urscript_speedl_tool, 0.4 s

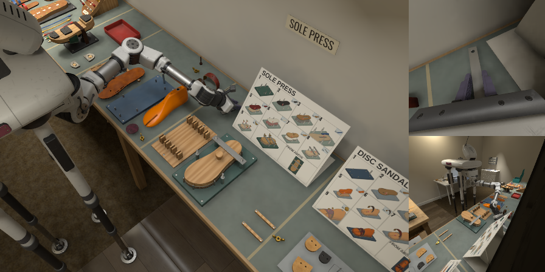R 141 1187 1057, 66 67 34, 46 0 -89, 24. Base. Camera 2043, -1 80 59, 100 1 0

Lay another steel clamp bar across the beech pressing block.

speedl(in_tool([0.012, 0.008, -0.055, 0.00, 0.00, 0.00]), a=5)
rq_move(255)
set_base([0.000, 0.000, 0.000])
